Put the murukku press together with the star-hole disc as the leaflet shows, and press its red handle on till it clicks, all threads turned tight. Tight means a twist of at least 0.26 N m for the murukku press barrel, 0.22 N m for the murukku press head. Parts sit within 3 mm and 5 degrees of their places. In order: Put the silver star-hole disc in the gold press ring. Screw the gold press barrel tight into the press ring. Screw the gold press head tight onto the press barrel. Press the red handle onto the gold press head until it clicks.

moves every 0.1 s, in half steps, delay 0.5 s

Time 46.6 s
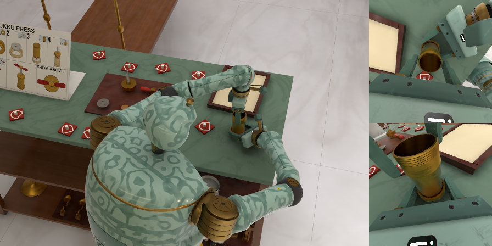C548 R542883583448543574582501557067e574839473 L544862580500600500478500402062e474825573

L379484567497432501500
L379486567497432501500
L379488567499432502500
L378492569499432502500
L378492569500432500500
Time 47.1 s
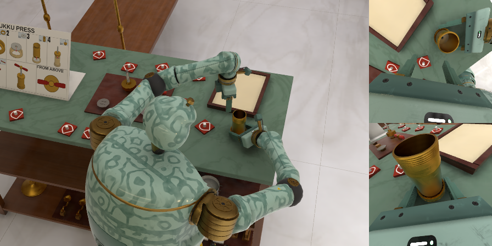C548 R542883583448543574582501557067e574840472 L525852591501600501529501404086e452817586

L378494569500432500500
L379494567499432502500
L382496566499432502500
L382498566500434500500
L381498568500434500500
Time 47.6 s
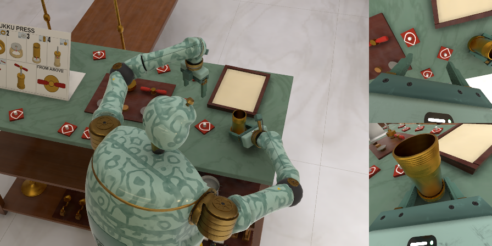C548 R542883583448543574582501557067e574840472 L494850609500600500579500438086e423812591

L381500568500434500500
L381502568499432502500
L384506567501434503500
L396508559502436501500
L410510549502442501500
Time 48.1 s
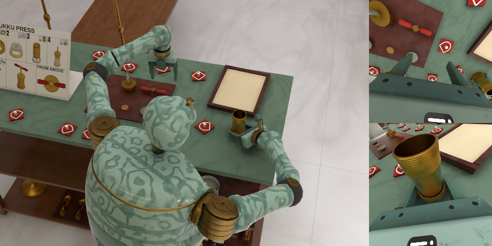C548 R542883583448543574582501557067e574840472 L463849627501600500600499495086e402810587

L438512535502456501500
L463514521502472501500
L484508508502486501500
L495502502
hold
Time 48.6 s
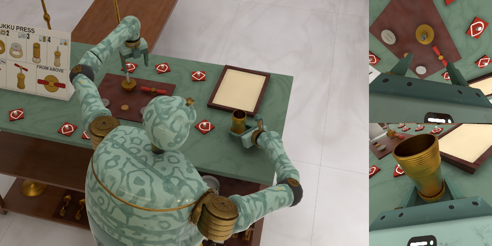C548 R542883583448543574582501557067e574840472 L434850644501600500585500553086e394810585

hold
hold
hold
L502518496
L504538495
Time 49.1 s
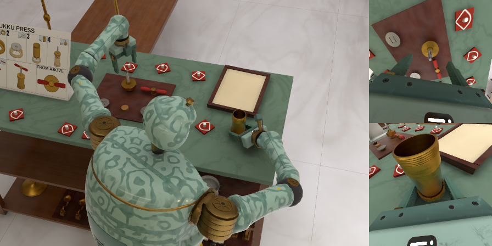C548 R542883583448543574582501557067e574840472 L427853649500600500573500568086e394810584

L504554495498500499500
L504560495
L502566496
L499564497
L499554497
L501540498
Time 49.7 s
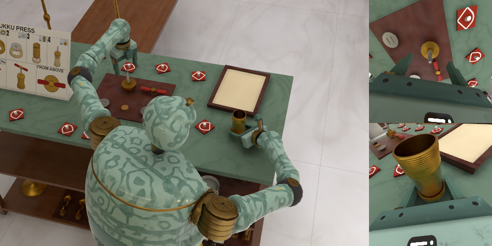C548 R542883583448543574582501557067e574840472 L427860648500600500574500568086e393812584

L498524499
L498510499
L498502499
L501500498
hold
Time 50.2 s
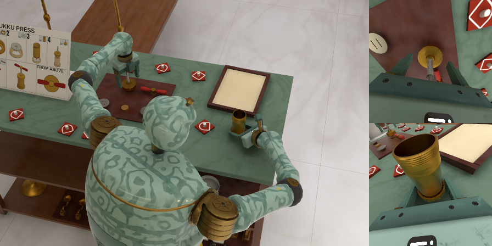C548 R542883583448543574582501557067e574840472 L428875648500600499574500568086e393817584

hold
L498498499500500500475
hold
hold
hold
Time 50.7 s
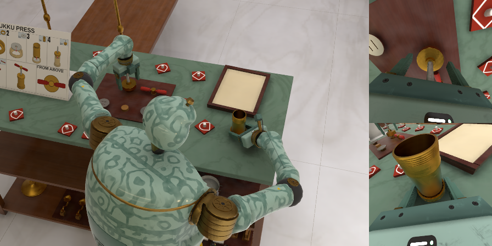C548 R542883583448543574582501557067e574840472 L428877648500600499574500568086e393818584

hold
L500498500500500500495
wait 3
L501484498500490500500
L503468497500480500500
L515444491500462500500e496478498
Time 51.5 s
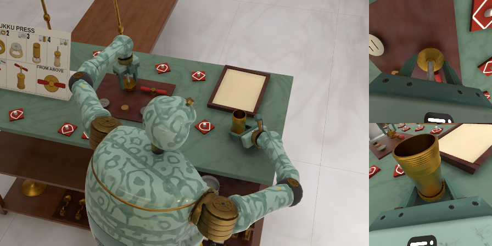C548 R542883583448543574582501557067e574840472 L427877648500600499574500568065e393818584

L530428480500446500500e497470501
L558424464500436500500
L584432448500434500500
L600444442500432500500
L606454438498430499500
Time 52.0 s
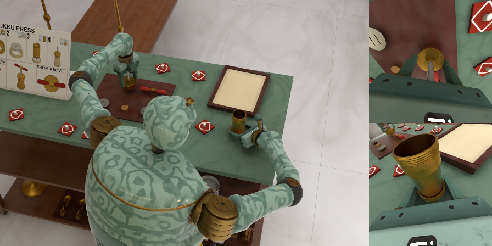C548 R542883583448543574582501557067e574840472 L429871647500600499563500578065e393816584

L607462436498430499500
L607466436498432499500
L609470435498432499500
L609474435498430499500
L610476433500430500500e573462513
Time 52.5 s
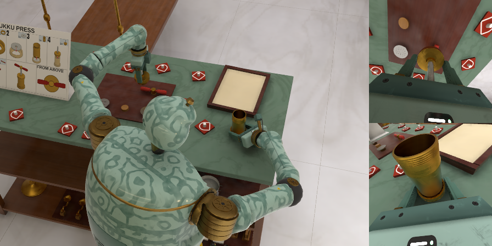C548 R542883583448543574582501557067e574840473 L450855635500600500507500600065e396810585

L609478435500432500500
L609478435500432500500
L609482435498430499500
L609484435500430500500
L609486435500430500500
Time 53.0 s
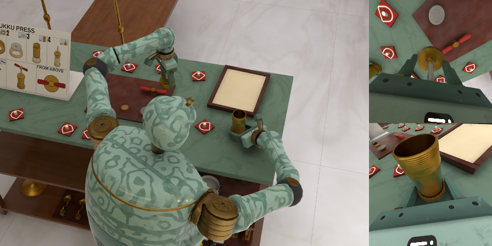C548 R542883583448543574582501557067e574839473 L478849618500600500446500584065e412803590

L609488435501432498500
L609492435501432498500
L609494435501430498500
L607496434501430498500
L598498441501434498500
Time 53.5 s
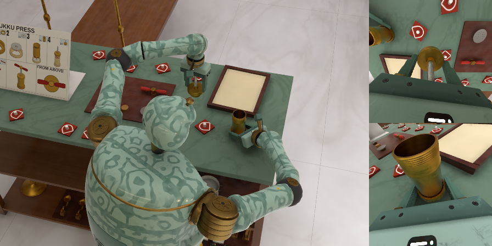C548 R542883584448543574582501557067e574839473 L504845603499600500409499542065e431795589

L583504452501440498500
L558508465501454498500
L534512480501470498500
L515506491501486498500
L503500497500494500500
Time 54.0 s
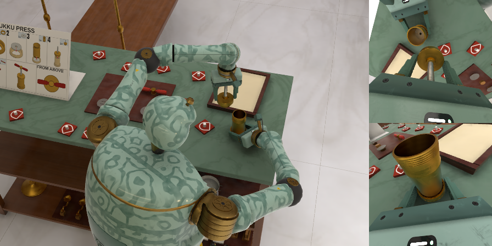C548 R542883584448543574582501557067e574839473 L535844585499600500403499475065e463787578

hold
hold
L500506500
L501516503
L499518502
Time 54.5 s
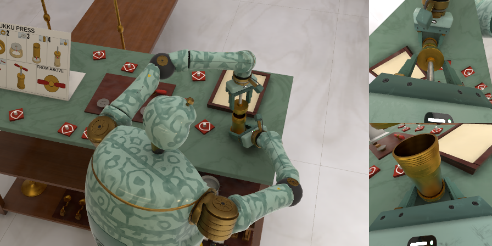C548 R542883584448543574582501557067e574839472 L544847580500600500412500452065e472788572

L500514500499500497500
L498512499
L498510499
L498512499
L498512499
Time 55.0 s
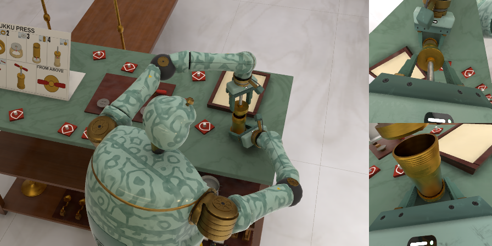C548 R542883583448543574582501557067e574839472 L544850580499600500412500452065e472790572

L499508497
hold
hold
hold
L499508497
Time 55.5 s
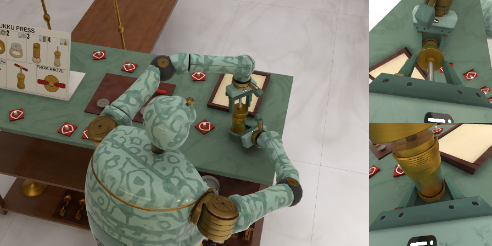C548 R542883583448543574582501557067e574839473 L544854580500600500412500452065e472792573

L499518497
L498518499
L500512500
L498508499
L499504497500504500500
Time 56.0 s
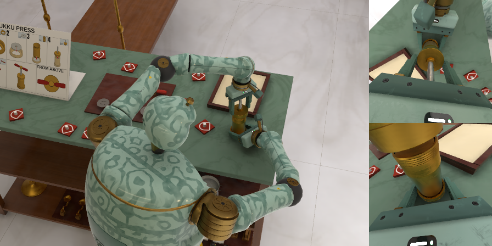C548 R542883583448543574582501557067e574839472 L544855580501600500412500452065e472792573

L499502497500520500500
L499502497500542500500
L499502497500572500500
L499502497500598500500
L499502497500608500500
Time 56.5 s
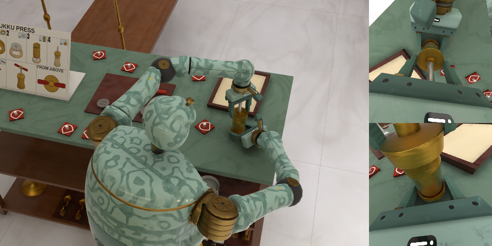C548 R542883583448543574582501557067e574839473 L544859581501600500412500453065e472794574

L499502497500610500500
L499502497500612500500e500522504
L499502497500612500500
L499502497500612500500
L499502497500612500500
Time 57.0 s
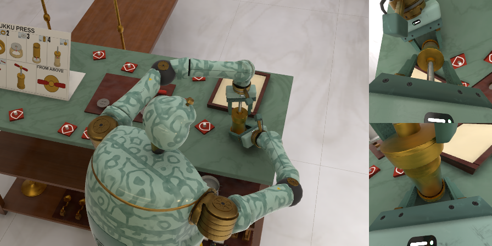C548 R542883583448543574582501557067e574839472 L544859580500600500402500518065e472799575

L499502497500612500500
L499502497498610499500
L499502497498610499500
L499502497500612500500
L498502499500612500500
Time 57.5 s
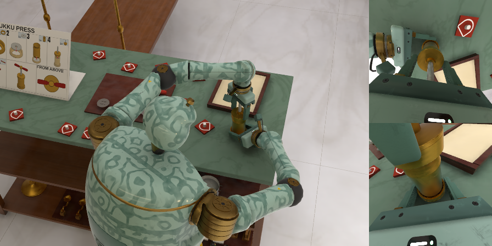C548 R542883583448543574582501557067e574840472 L544859580500600500463500593065e472805576

L498502499500612500500
L498502499501610498500e503520499
L498502499500610500500
L498502499500612500500
L500502500501612498500
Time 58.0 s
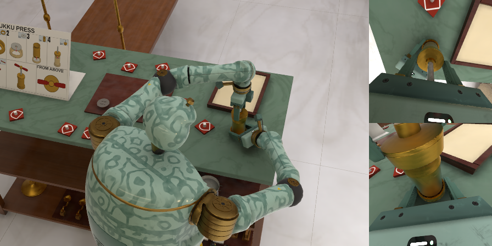C548 R542883583448543574582501557067e574840472 L544859580500600500558500582065e472812576

L500502500501610498500
L500502500501610498500
L500502500501612498500
L500502500501610498500
L500502500501610498500
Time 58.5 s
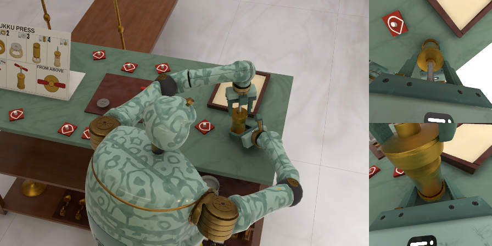C548 R542883583448543574582501557067e574840472 L544859580500600499600500505065e472816575

L500502500501612498500
L500502500501612498500
L500502500500610500500
L500502500500610500500
L500502500500606500500
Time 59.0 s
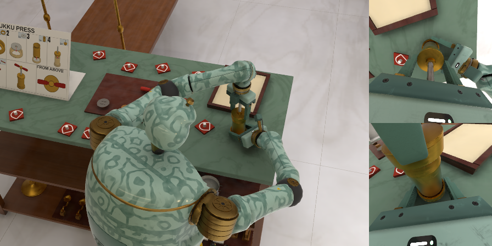C548 R542883583448543574582501557067e574840472 L544859580500600500550500413065e474822573

L500502500501586498500
L500504500501562498510
L500502500500538500500
L500502500500518500500
hold
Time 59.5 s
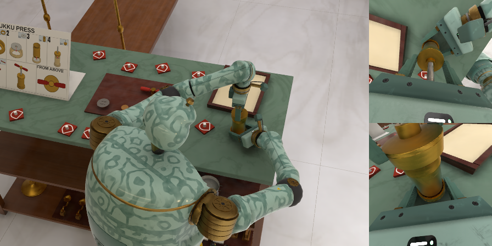C548 R542883583448543574582501557067e574840472 L544859580500600500463500407065e475826571

hold
hold
hold
L498500499500480500500
L498500499500454500500
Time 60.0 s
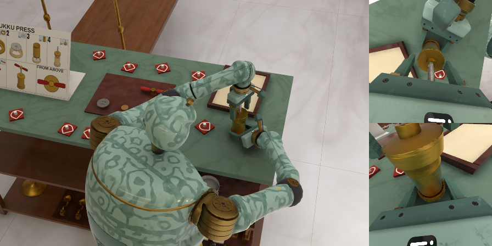C548 R542883583448543574582501557067e574840472 L544859580500600500429500429075e476828569

L498500499500424500500
L499500497500400500500
L497500497500388500500
L497498497500386500500
L498498499500386500500
L498498499500386500500
L499498497498386499500
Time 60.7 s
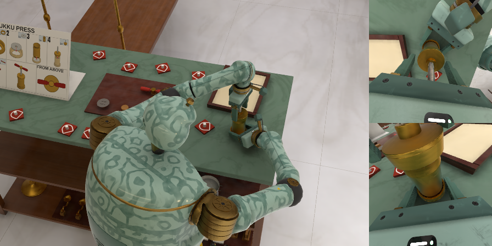C548 R542883583448543574582501557067e574840472 L544859580500600500463500407075e475826571

L499498497498386499500
L499498497500386500500
L498498499500386500500
L498498499500386500500
L498498499500386500500
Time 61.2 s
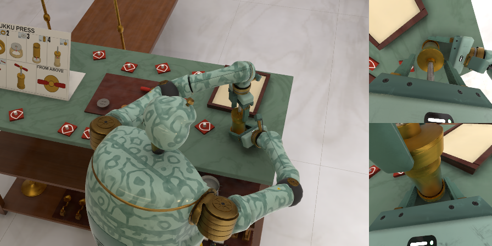C548 R542883583448543574582501557067e574839472 L544859580500600500561500421075e473820574

L498498499500386500500
L499498497500386500500
L500498500500386500500
L500498500498386499500
L498498499498386499500
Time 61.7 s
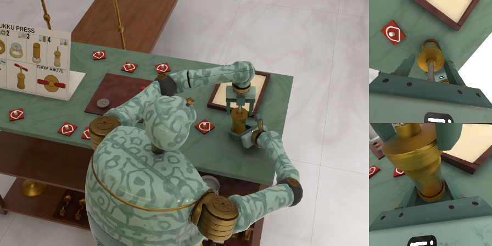C548 R542883583448543574582501557067e574839472 L544859580500600500599500513075e472814576

L498498499500386500500
L499498497499386502500
L499498497498386499500
L498498499500388500500
L498498499500386500500
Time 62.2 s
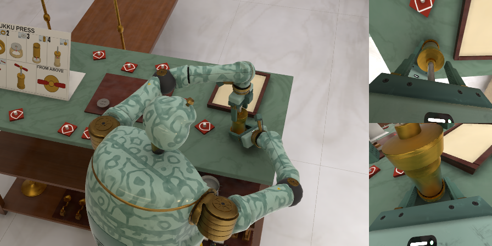C548 R542883583448543574582501557067e574839472 L544859580500600500538500592075e471808576

L499498497500386500500
L499498497498390499500
L498498499498412499500
L498498499500438500500
L499500497500464500500
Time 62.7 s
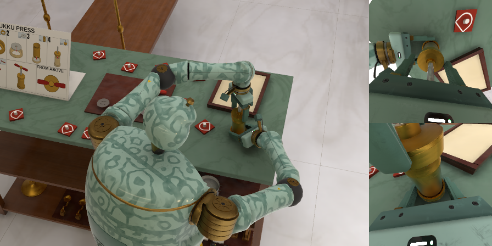C548 R542883583448543574582501557067e574839472 L544859580500600500440500580075e471802576

L501500498500486500486
L500498500500514500500
L498498499500542500500
L498498499500576500500
L498498499500602500494
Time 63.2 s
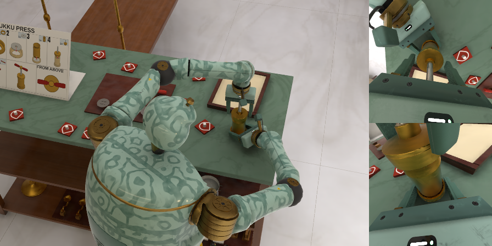C548 R542883583448543574582501557067e574839472 L544859580500600500401500514075e471798575

L498498499500612500500
L500498500501614498500
L500498500501614498500
L501498498501614498500
L501498498501614498500
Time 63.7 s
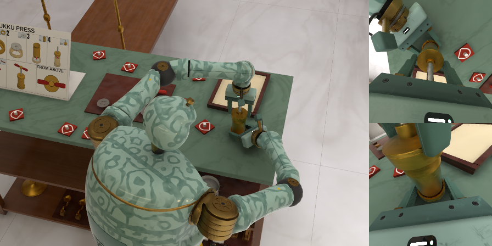C548 R542883583448543574582501557067e574840472 L544859580500600499412500548066e471801576

L501498498500614500500e501516498
L500498496500614500500
L500498496501614498500
L500498496501614498500
L499500497500614500500
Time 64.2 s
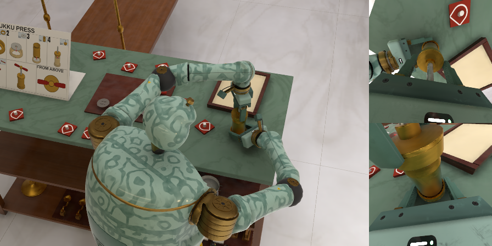C548 R542883583448543574582501557067e574840472 L544859580500600500497500600066e471808576

L499500497500616500500
L499500497500614500500
L500498496500614500500
L500498496500614500500
L500498496500616500500
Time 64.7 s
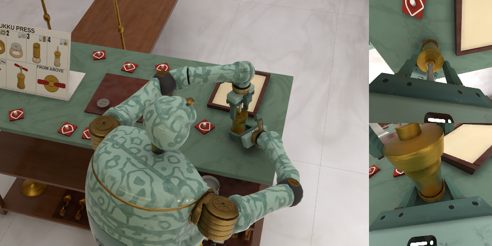C548 R542883583448543574582500557067e574840472 L544859580500600500584500554066e472814576

L497498497500616500500
L497498497500614500500
L497498497500614500500
L497498497500614500500
L497498497499614502500
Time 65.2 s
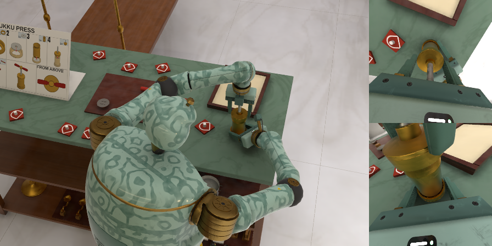C548 R542883583448543574582500557067e574839472 L544860580500600500589500454066e473820574

L498498499499614502500
L498498499500610500500
L498498499500590500500
L498498499502564501510
L498498499502536501500
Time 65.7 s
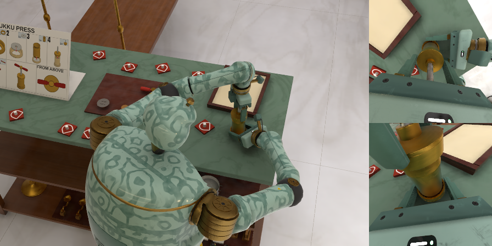C548 R542883583448543574582500557067e574839472 L544860580501600500505500400066e474825572

L499498497500518500500
L499500497
hold
hold
hold
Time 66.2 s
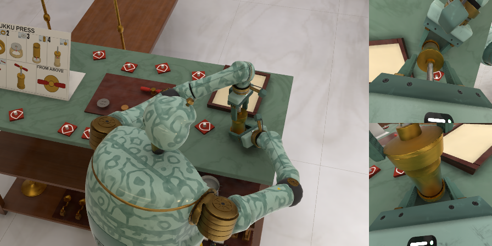C548 R542883583448543574582501557067e574840472 L544860580500600500432500426076e476828570

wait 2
L498498499500480500500
L498498499500454500500
L498498499500424500500
L498498499500400500500
L498498499500388500500
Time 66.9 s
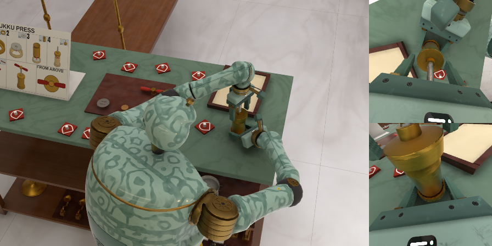C548 R542883583448543574582501557067e574840472 L544860580500600500429500429076e476829570

L499498497498386499500
L499498497498386499500
L498498499500386500500
L500498500500386500500
L501498498500386500500
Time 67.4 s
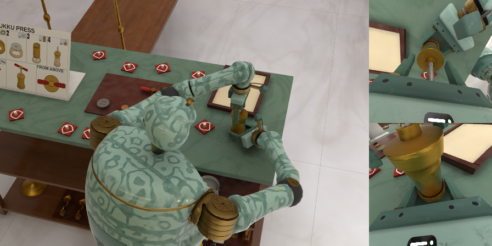C548 R542883583448543574582501557067e574840472 L544860580500600500483500402076e474825572

L499498497500386500500
L498498499500386500500
L498498499498386499500
L499498497498386499500
L498498499500386500500
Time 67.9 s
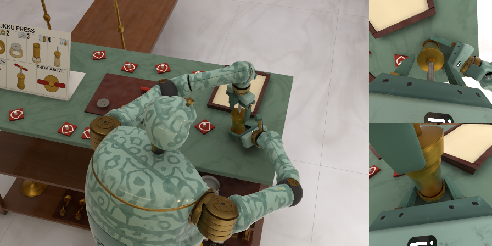C548 R542883583448543574582501557067e574840472 L544860580500600500576500436076e473819575

L498498499500388500500
L500498500500386500500
L501498498500386500500
L499498497498386499500
L499498497498386499500
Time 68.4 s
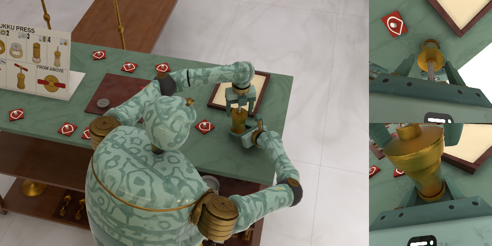C548 R542883583448543574582501557067e574840472 L544860580500600500594500534076e471813576

L498500499499386502500
L499498497499386502500
L498498499500386500500
L498498499500386500500
L500498500500386500500
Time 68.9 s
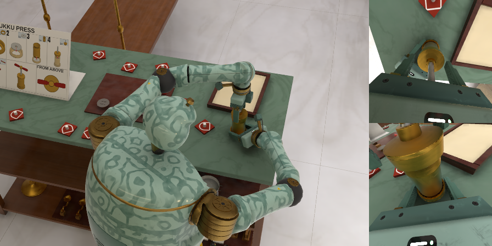C548 R542883583448543574582501557067e574840472 L544860580501600500518500598076e471807577

L501498498500390500500
L499498497498412499500
L498498499500438500500
L498500499500464500500
L501500498500486500485
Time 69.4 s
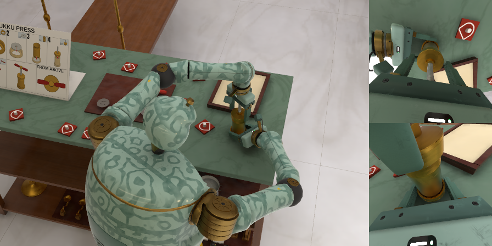C548 R542883583448543574582501557067e574840472 L544860580500600500424500566076e471801576

L499498497500516500500
L498498499500544500500
L498500499501576498500
L498500499501600498500
L498500499500612500495
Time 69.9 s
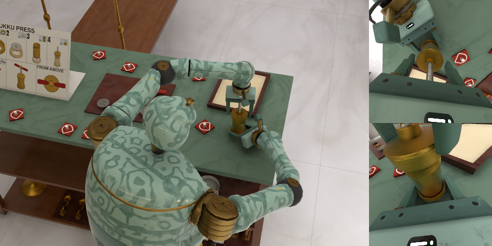C548 R542883583448543574582501557067e574840473 L544860580500600500401500510076e471798575

L500498500500614500500
L500498500500614500500
L501498498500614500500
L499498497500614500500
L499498497500614500500
